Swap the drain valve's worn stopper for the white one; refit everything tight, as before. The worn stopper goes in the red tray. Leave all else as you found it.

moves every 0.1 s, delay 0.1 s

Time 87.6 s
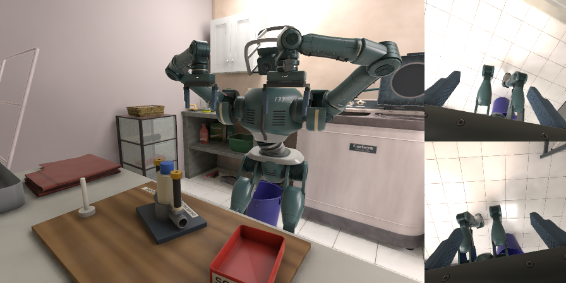C513 R487518480500600501412500547110e455476545 L557518436500600500412500547110e631477439

hold
R500498500 L500498500
R500491500e500491500 L500491500e500491500
R500483500e500482500 L500483500e500482500
R500477500e500478500 L500477500e500478500
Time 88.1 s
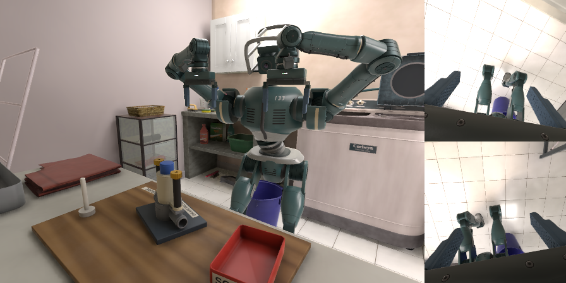C513 R487514480500600501412500547110e455472545 L557513436500600500412500547110e631473439

R500474500e501478500 L500474500e499478501
R500477500e501479500 L500477500e500479501
R500481500e500481500 L500481500e500481500
R500482500e500481500 L500482500e500481500
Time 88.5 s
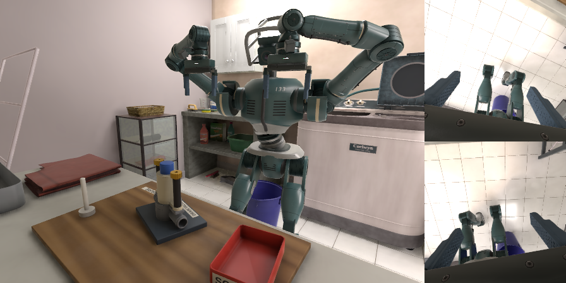C513 R487504480500600501412500547110e455465545 L557504436500600500412500547110e631465439

R500481500e500481500 L500481500e500481500
R500484500e499482500 L500484500e500482499
R500491500e498486500 L500491500e501486498
hold
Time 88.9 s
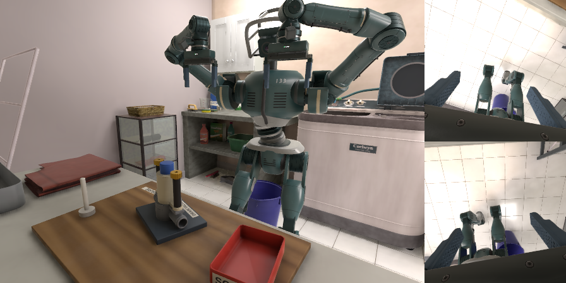C513 R487497480500600501412500547110e455457545 L557497436500600500412500547110e631457439

hold
hold
hold
hold
B502501499
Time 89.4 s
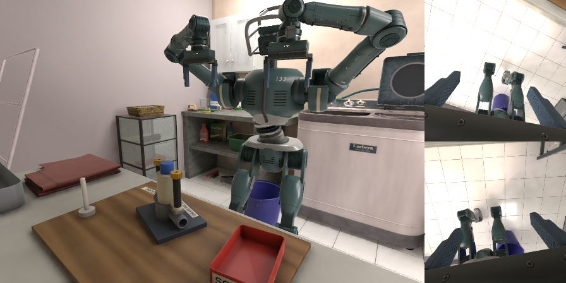C513 R487497480500600501412500547110e455455545 L557497436500600500412500547110e631456439

B509503496
B519506491
B530509486
B539512482
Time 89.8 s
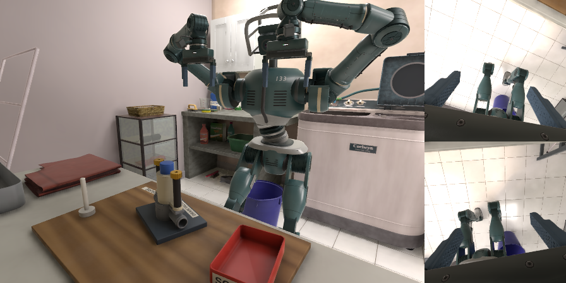C513 R484497474500600500413500549110e453455540 L553496429500600499413500549110e627456429

B547514478
B553516475
B558518473
B561518472
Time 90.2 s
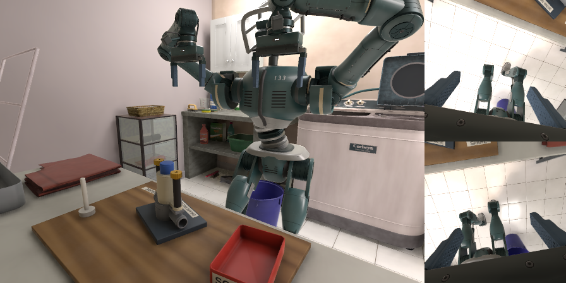C513 R476497460500600500416500555110e450455530 L542497410500600500416500554110e617456410

B563518471
B563518470
B561518471
B557518473
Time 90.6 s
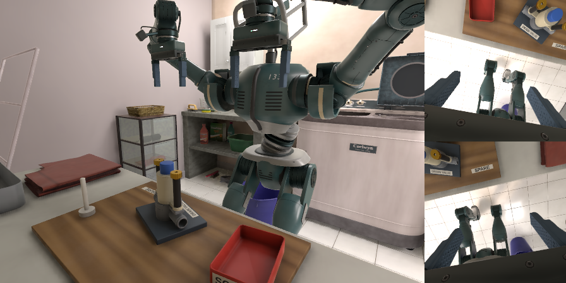C513 R461497438500600501423500563110e442455509 L521497382500600500422500563110e594456370

B552516476
B546514478
B538511482
B529509486
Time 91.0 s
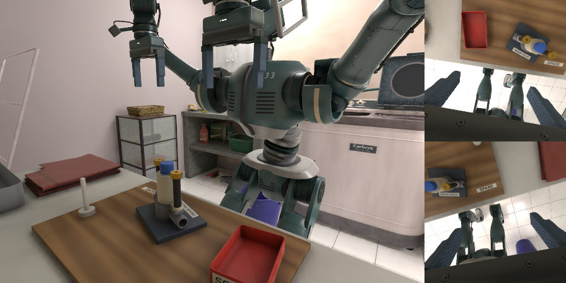C513 R450497425500600501427500568110e435455496 L506497364500600500426500568110e578456348

B520506491
B510503495
hold
hold
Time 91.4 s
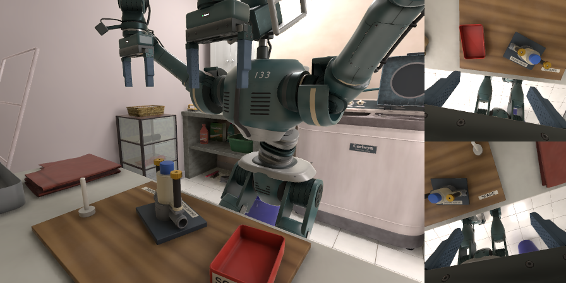C513 R446497421500600501428500570110e434455493 L501497359500600500428500569110e574456342

hold
hold
R500500500500504500500 L499502500500500500460
R500500500500521500500 L495507502500500500460
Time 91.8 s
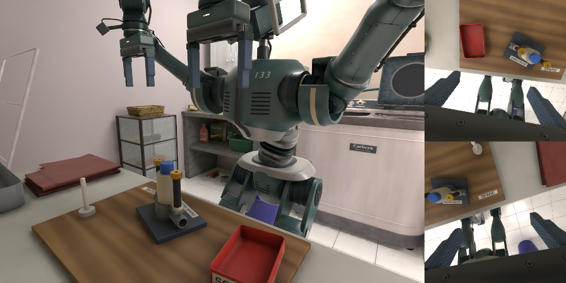C513 R447497422500600501429500570110e434455494 L502497360500600500428500569110e574456342

R500500500499540500500e507492503 L490516503500500500460
R499500500499549500500 L482528504500500500460
R499500500500550500500e510488503 L476537506500500500460
R500500500500550500500 L473542507500500500460
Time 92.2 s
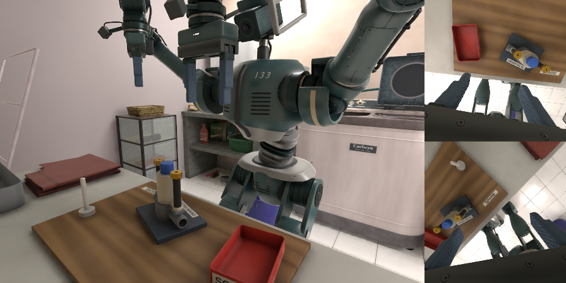C513 R447497422500600500481500598110e436453495 L496506361500600500428500569075e569457342

R500499500500550500500e504496501 L473544507500500500462e471512499
R500500500500550500500 L473543507e471513501
R500500500499550500500e500500500 L475541507e473515501
R500500500499550500500e497504500 L483532505e480513500
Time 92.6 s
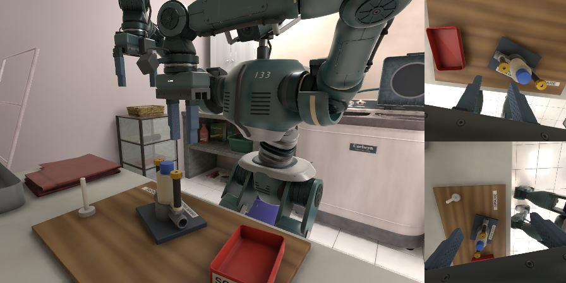C513 R447497422500600500555500584110e439449495 L484525364500600500428501569039e556463341

R500500500500550499500 L490521503e488509500
R500500500500550499500e498501499 L495510501e495504500
R500500500500550500500 L499503500e499501500
R500501500500550500500e499501500 Le501500500
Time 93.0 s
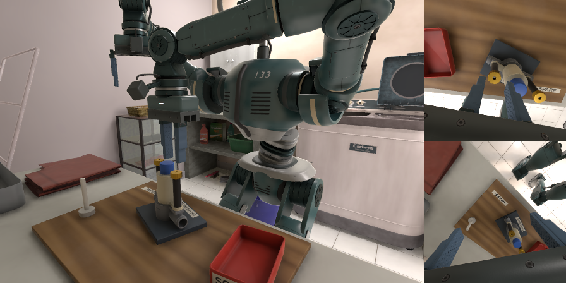C513 R447497422500600500597500522110e438449495 L480533365500600500428500569033e550467341

R501499500500550500500e499501500
R500500500500550500500e499501500
R500500500499550500500e498502500
R500500500499550500500
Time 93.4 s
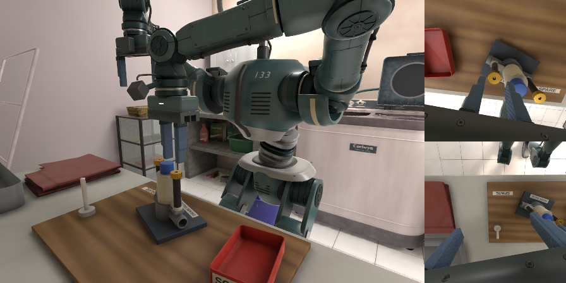C513 R447497422500600500586500448110e438450495 L480533365500600500428500569033e550467341

R500500500500550500500e501499500
R500500500500550500500
R500500500500547499500e498503499
R500500500500529499500
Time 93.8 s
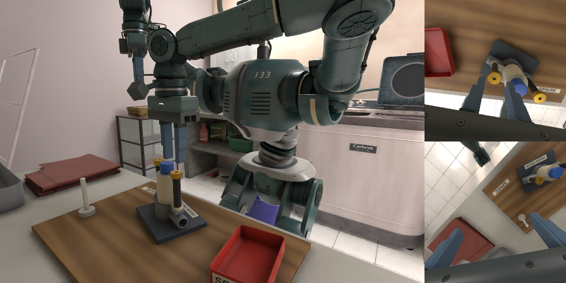C513 R447497422500600500518500402110e438450495 L480533365500600500428500569033e550467341

hold
R500500500500501500500
hold
L500500500501504500500
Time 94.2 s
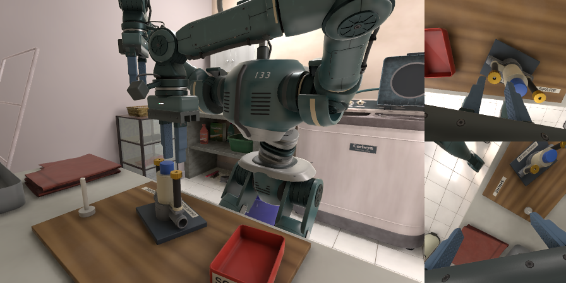C513 R447497422500600500510500400110e438450495 L480533365500600500428500569033e550467341

L500501500501522500500
L500502500500540500500e499508496
L500502500500548500500
L500501500500546500500
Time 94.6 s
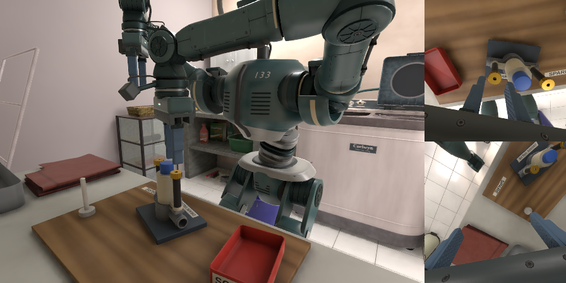C513 R447497422500600500510500400110e438450495 L480534365500600500471500596033e550471340

L500501500500529500500
hold
hold
hold
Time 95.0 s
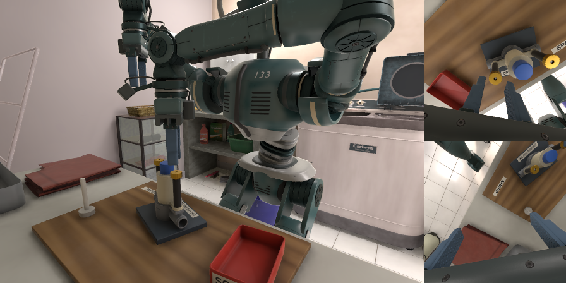C513 R447497422500600500510500400110e438450495 L480534366500600500496500600033e550473339

L500507500500501500500
L501513500500503501500
L501517500e500505498
L501518501e499504499
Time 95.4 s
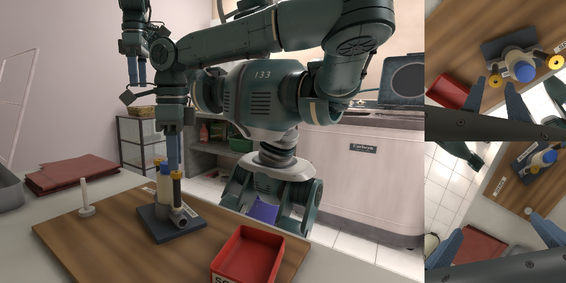C513 R447497422500600500510500400110e438450495 L480538365500600500499500600033e550474338

L500515501
L500510500
L500504500
hold
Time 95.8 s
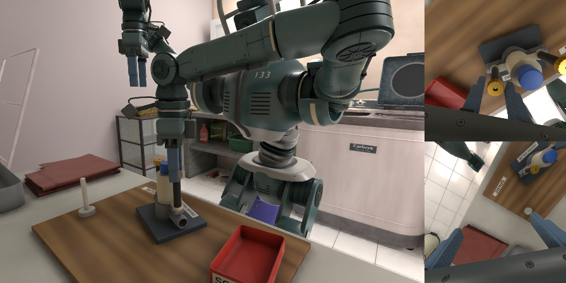C513 R447497422500600500510500400110e438450495 L480544366500600500499500600033e549476338

L500500500500500500468
hold
hold
hold
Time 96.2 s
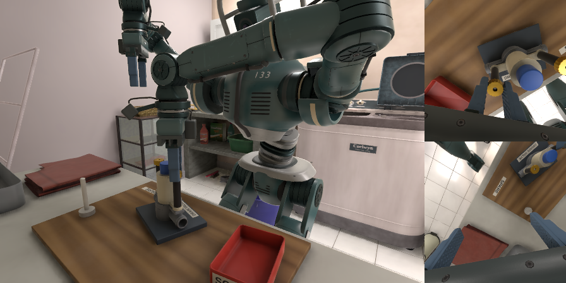C513 R447497422500600500510500400110e438450495 L480544366500600500499500600023e549476338

hold
L500502500500498500500
L500503500500495500500
L500503500500487500500
L500503500500478499500
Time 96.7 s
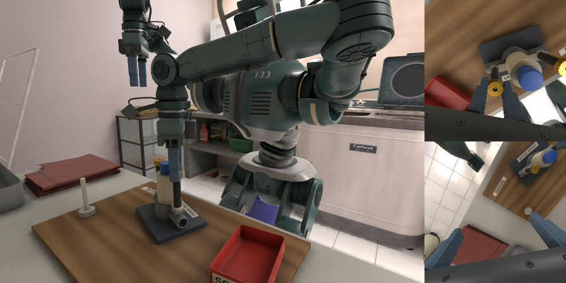C513 R447497422500600500510500400110e438450495 L480544366500600500495500600023e549476338

L500503500500469499500
L500503500500466499500e499494503
L500503500500478499500
L500503500500492499500
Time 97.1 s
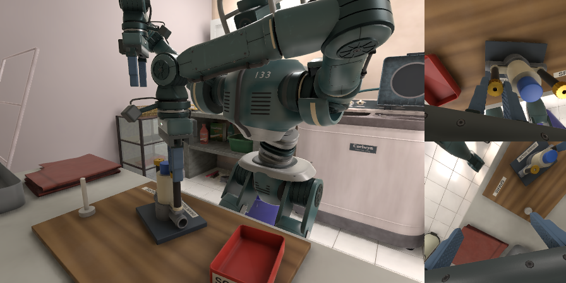C513 R447497422500600500510500400110e438450495 L480544366500600500452500588023e549474339

hold
hold
L500503500500477499500
L500503500500454499500e498492504
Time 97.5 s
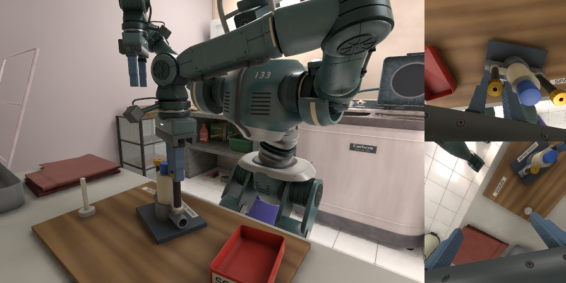C513 R447497422500600500510500400110e438450495 L480544366500600500445500584023e549473339

L500503501500446499500
L500503501501446499500e497489506
L500503501501446499500
L499503501501446499500
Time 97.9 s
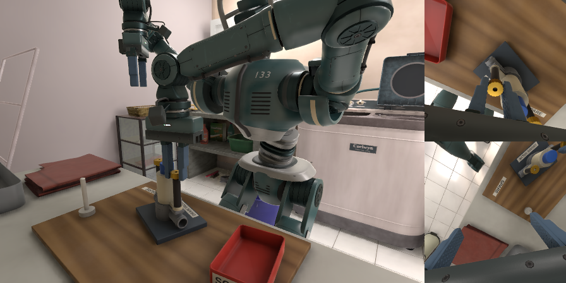C513 R447497422500600500510500400110e438450495 L480544365499600500404499528023e548469341

L499503501501445499500e497489508
L499502501501445499500
L499502501501445499500
L499502501501446499500e496487510
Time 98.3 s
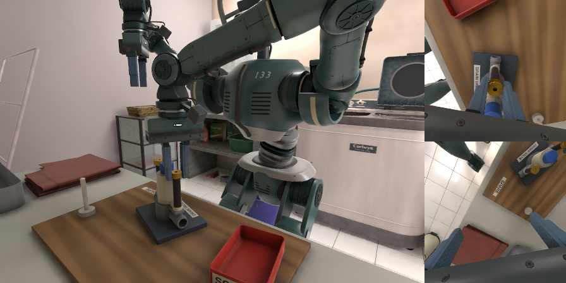C513 R447497422500600500510500400110e438450495 L480543365499600499414499448023e548464344

L499502501501446499500
L499502501501445499500
L499502501501445499500
L499502501501445499500e497495506
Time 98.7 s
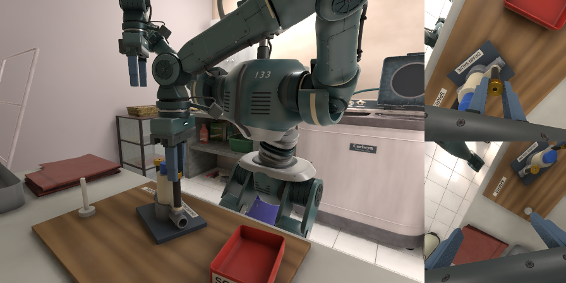C513 R447497422500600500510500400110e438450495 L480543365499600499480499402023e547458349

L499502501501446499500e499502499
L499501500501445499500e499501500
L499501500501445499500e499501500
L499501500501445500500e500504497
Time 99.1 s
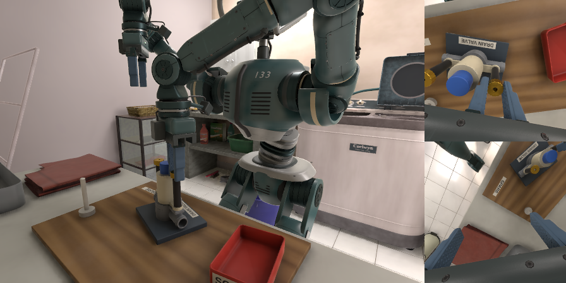C513 R447497422500600500510500400110e438450495 L480543366500600499566499425023e546456351

L499501500501445500500e500501499
L499501500501446500500e499500500
L499501500501446500500e500501499
L499501500501446500500e500501499
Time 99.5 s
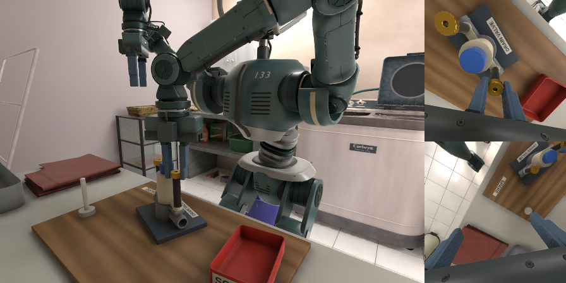C513 R447497422500600500510500400110e438450495 L480543366500600499600500499023e546456351

L499500500501446500500e500502499
L500500500501450500510
L500500500501469500509
hold
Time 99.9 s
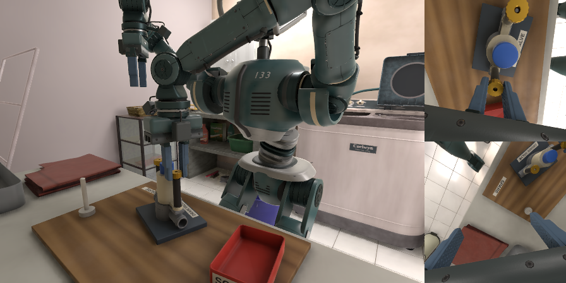C513 R447497422500600500510500400110e438450495 L480543366500600500574500568029e546455352

L500500500500499500500
hold
L500500500500500500500
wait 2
L500500500500523500500
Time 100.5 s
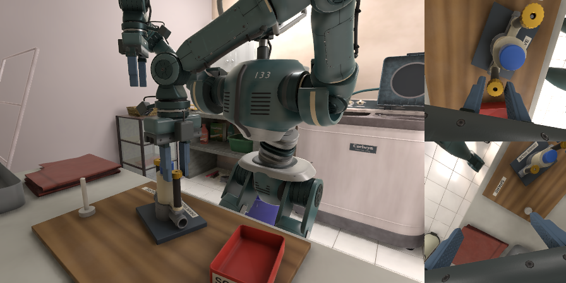C513 R447497422500600500510500400110e438450495 L480543366500600500571500570032e546455352

L500500500500546500500
L500500500500553500500
L500500500501554501500
L500500500501554501500
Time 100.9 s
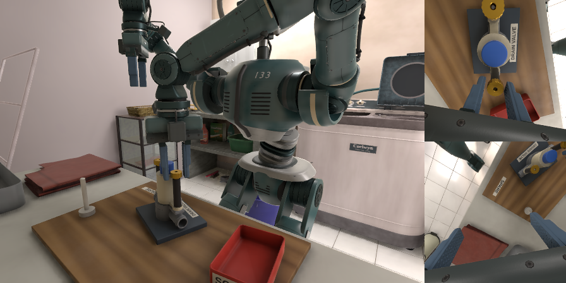C513 R447497422500600500510500400110e438450495 L480543366500600500599500513032e547461346

L500500500500554500500
L500500500500554500500
L500500500500554501500
L500500499500554501500
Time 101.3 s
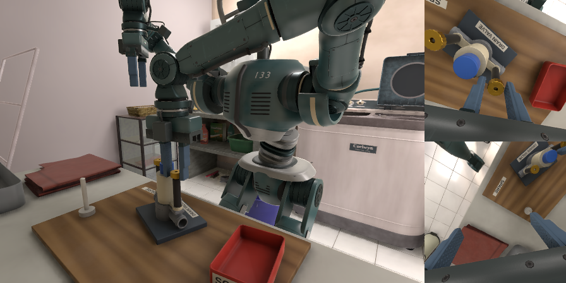C513 R447497422500600500510500400110e438450495 L480543366500600500576500435032e548468342

L500500500500554501500e501509495
L499500500500554500500
L500500500500553500500
L500501499500554501500
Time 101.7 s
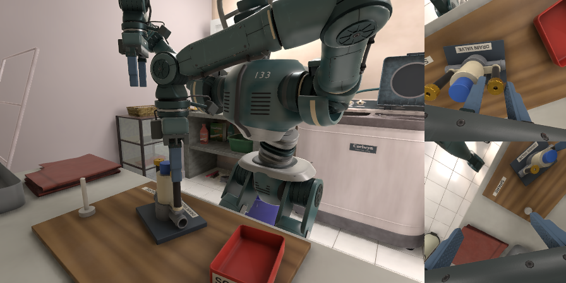C513 R447497422500600500510500400110e438450495 L480543366500600500504500400032e548472340

L500500500500554501500
L500500500500554500500e500507497
L500500500500554500500
L500500500500553500500
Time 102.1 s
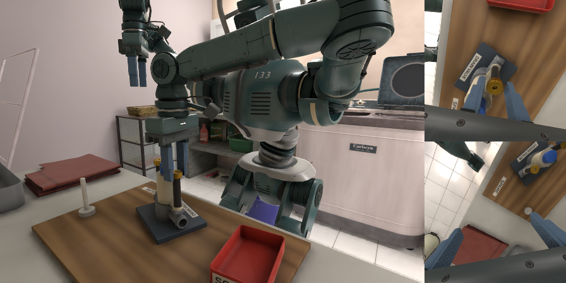C513 R447497422500600500510500400110e438450495 L480543366500600500437500422032e549475338

R500500500 L500500500500553500500
L500500500501554500500
L500500500501554500500e500506498
L500500500500554501500
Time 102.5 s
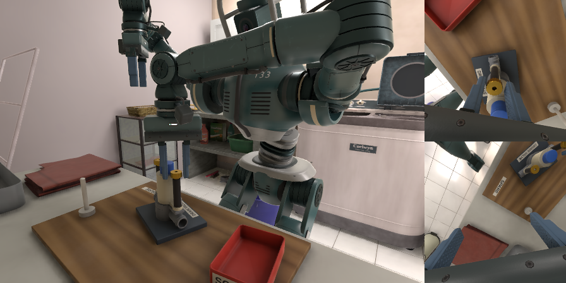C513 R447497422500600500510500400110e438450495 L480543366500600500400500493032e549480337

L500500500500554501500
L500500500500554500500
L500500499500554500500
L500500500500554500500e500504499
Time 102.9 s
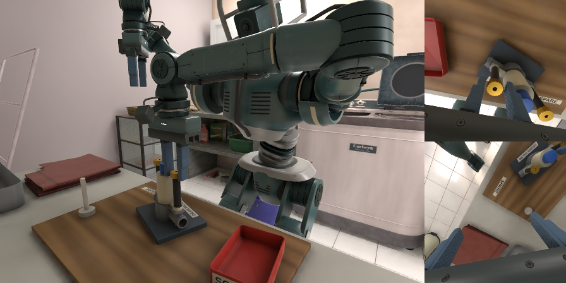C513 R447497422500600500510500400110e438450495 L480543366500600500428500569032e549483336

L500500500500550501500
L499499500500531501500
L500500500500510500500
hold
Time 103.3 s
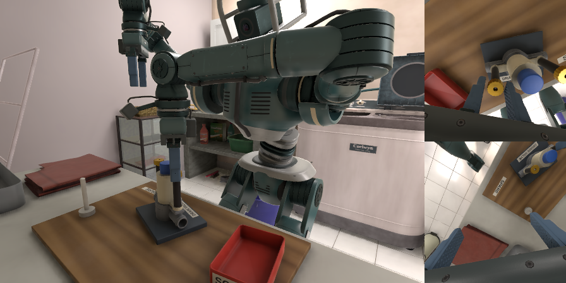C513 R447497422500600500510500400110e438450495 L480543365500600500487499599032e549485335

L500500500500500500468
L500500500
hold
hold
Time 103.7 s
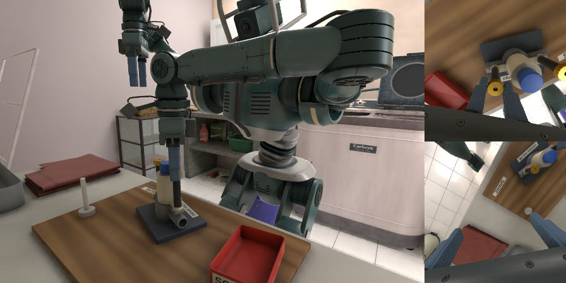C513 R447497422500600500510500400110e438450495 L480543366500600501489499599023e549485335

L500500499500496500500
L500500499500477499500
L500500499500457499500
L500500499500448499500e501491502
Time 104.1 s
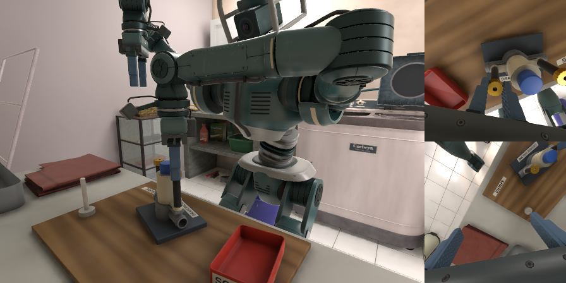C513 R447497422500600500510500400110e438450495 L480543366500600501474499596022e549485335

L500500500500446499500
L500500500500446499500
L500500500500446499500
L500500500500446498500e498492503
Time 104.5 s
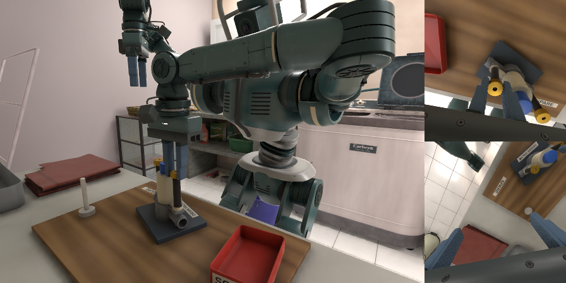C513 R447497422500600500510500400110e438450495 L480543365499600500407499538022e549481336

L499500501501446498500
L499500501501446499500e498490504
L499500501501446499500
L499500501501446499500
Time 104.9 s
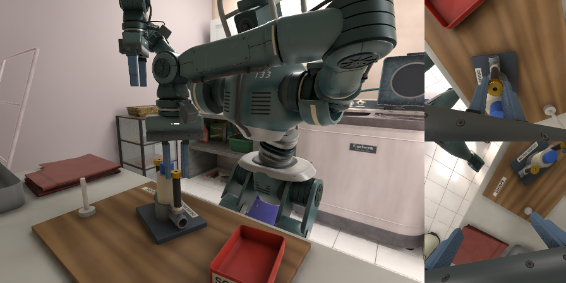C513 R447497422500600500510500400110e438450495 L480543365499600499409499458022e549477337

L498500501501446499500e498491504
L498500501502446499500
L498500500502446499500
L498500500502446499500e498489506
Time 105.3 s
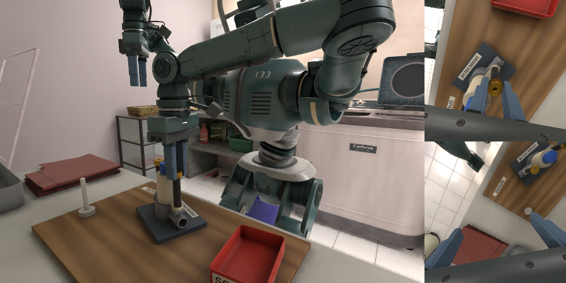C513 R447497422500600500510500400110e438450495 L480543365500600499470499405022e549473339

L498500500501446500500
L498500500501446500500
L498500500501446500500
L498500499501446500500
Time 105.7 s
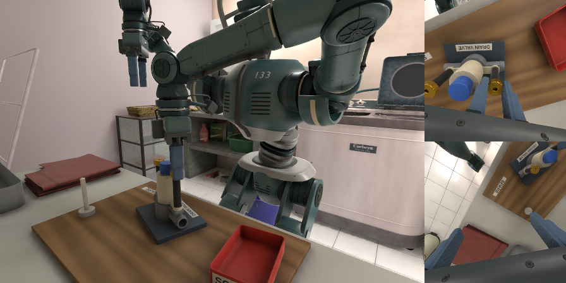C513 R447497422500600500510500400110e438450495 L480543366500600500541499409022e548469341

L498500499500446500500e498487508
L498500499500446500500
L498500499500446500500
L499500499500446500500
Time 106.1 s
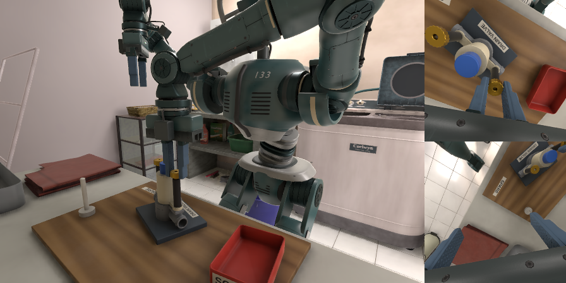C513 R447497422500600500510500400110e438450495 L480543366500600500598500478022e548463345

L499500499500446499500e497485512
L499500499500446499500
L500500499500450499510
L500500499500469499500
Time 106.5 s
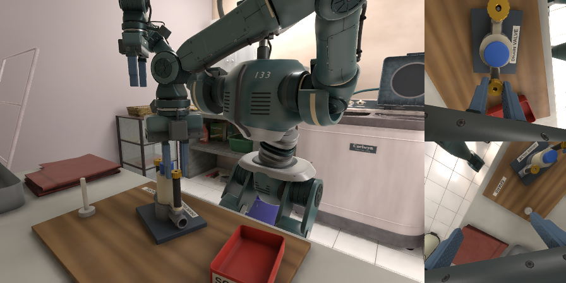C513 R447497422500600500510500400110e438450495 L480543366500600500588500548022e547458349

L500500500500489499500
hold
L500500500
hold
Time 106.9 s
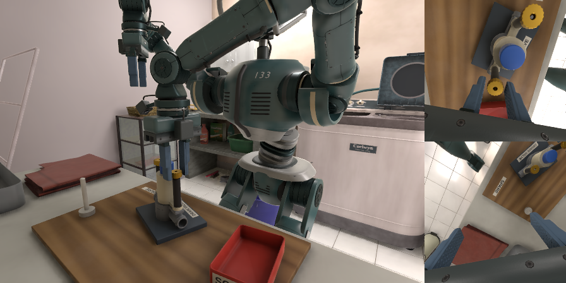C513 R447497422500600500510500400110e438450495 L480543365500600500571500571032e546456351

hold
L500500500500523501500
L500500500500546501500
L500500500500554500500
L500500500500554500500
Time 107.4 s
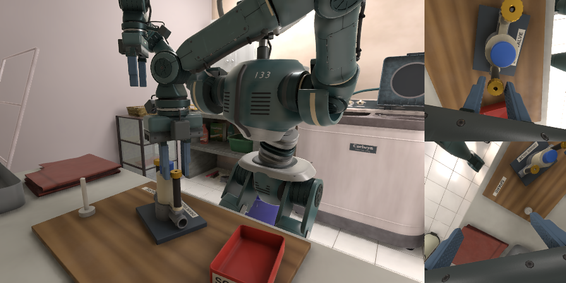C513 R447497422500600500510500400110e438450495 L480543366500600500591500542032e547458348

L499500500501554501500
L500500500501554501500
L500500499500554500500e501510494
L500500500500554500500
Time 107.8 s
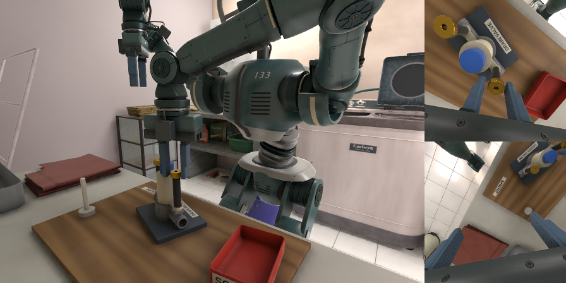C513 R447497422500600500510500400110e438450495 L480543366500600501588500452032e548466343

L500500501500554501500
L500501499500553501500
L500500499500553501500
L500500500500554500500e500508496
